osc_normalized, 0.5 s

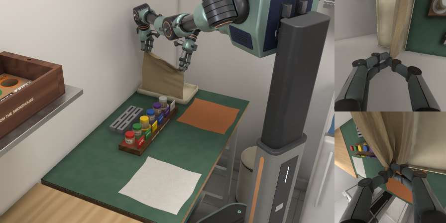R 557 16 193, -27 53 -81, 41 -70 -59, 0, tips 0 -1 144, 12 10 146, -12 12 144. L 715 124 258, 20 -23 -95, -48 82 -30, 0, tips 0 -1 143, 12 -10 145, -12 -11 145. Base. Camera -906 1147 1106, 69 -49 -54, -57 -82 2

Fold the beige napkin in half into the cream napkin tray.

[0.039, -0.058, -0.114, -0.097, -0.070, -0.026, 1.00, 0.000, 0.000, 0.000, 0.000, 0.000, 0.000, 0.000, 0.000, 0.000, 0.033, -0.062, -0.091, -0.072, -0.070, 0.013, 1.00, 0.000, 0.000, 0.000, 0.000, 0.000, 0.000, 0.000, 0.000, 0.000, 0.000, 0.000, 0.000]
